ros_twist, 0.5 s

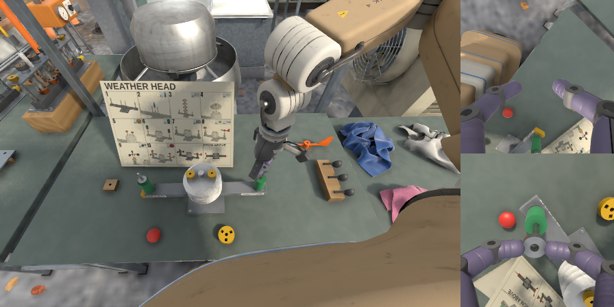R 293 -205 169, -1 0 -100, -50 87 1, 18, tips 0 -20 130, 0 14 131. L 317 414 265, 0 0 -100, 94 34 0, 33, tips 0 25 146, 0 -24 146. Base. Camera 85 -26 598, 55 -22 -81, -37 -93 0

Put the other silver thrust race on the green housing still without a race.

right_twist: {linear: {x: 0.000, y: 0.002, z: -0.015}, angular: {x: 0.00, y: 0.00, z: 0.00}}
right_gripper: {position: 0.003}
right_thumb: {thumb_x: 0.000, thumb_y: 0.000, thumb_z: 0.000}
right_index: {index_x: 0.000, index_y: 0.000, index_z: 0.000}
left_twist: {linear: {x: 0.000, y: 0.000, z: 0.000}, angular: {x: 0.00, y: 0.00, z: 0.00}}
left_gripper: {position: 0.033}
left_thumb: {thumb_x: 0.000, thumb_y: 0.000, thumb_z: 0.000}
left_index: {index_x: 0.000, index_y: 0.000, index_z: 0.000}
cmd_vel: {linear: {x: 0.000, y: 0.000}, angular: {z: 0.000}}
